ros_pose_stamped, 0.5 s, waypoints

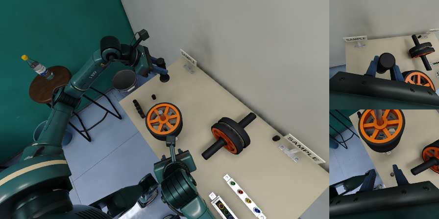R 380 79 197, 15 47 -87, 96 -29 0, 48. L 560 351 274, 63 -27 -73, -39 -92 0, 31. Base. Camera 379 -30 748, 14 43 -89, 79 -59 -16
right_pose: {position: {x: 0.3797, y: 0.0791, z: 0.1971}, orientation: {x: -0.778, y: -0.575, z: -0.204, w: 0.149}}
right_gripper: {position: 0.0480}
left_pose: {position: {x: 0.5600, y: 0.3513, z: 0.2736}, orientation: {x: 0.910, y: -0.185, z: 0.363, w: 0.074}}
left_gripper: {position: 0.0309}
base: {forward: 0.0000, left: 0.0000, turn_left: 0.000}

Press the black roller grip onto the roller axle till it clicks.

right_pose: {position: {x: 0.3796, y: 0.0793, z: 0.1972}, orientation: {x: -0.778, y: -0.575, z: -0.204, w: 0.149}}
left_pose: {position: {x: 0.5055, y: 0.2945, z: 0.3407}, orientation: {x: 0.879, y: -0.298, z: 0.352, w: 0.121}}
left_gripper: {position: 0.0000}
base: {forward: 0.0000, left: 0.0001, turn_left: 0.000}
